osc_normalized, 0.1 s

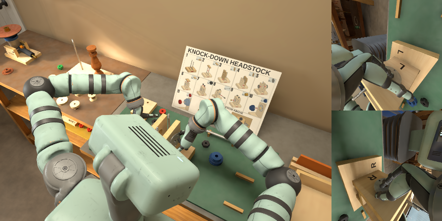R 418 84 147, 20 67 -72, -92 -11 -37, 30, tips 14 10 105, 17 31 101, 6 74 106. L 418 195 145, 30 -67 -68, 89 -4 44, 73, tips 30 22 98, 17 -30 101, 6 -98 102. Base. Camera -63 -168 908, 58 36 -74, 49 -87 -3

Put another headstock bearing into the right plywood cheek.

[0.000, 0.000, 0.000, 0.000, 0.000, 0.000, 0.62, 0.026, -0.066, 0.006, 0.000, 0.000, 0.000, 0.003, 0.064, 0.010, 0.000, 0.000, 0.000, 0.000, 0.000, 0.000, -0.94, 0.000, 0.000, 0.000, 0.000, 0.000, 0.000, 0.012, -0.014, -0.004, 0.000, 0.000, 0.000]
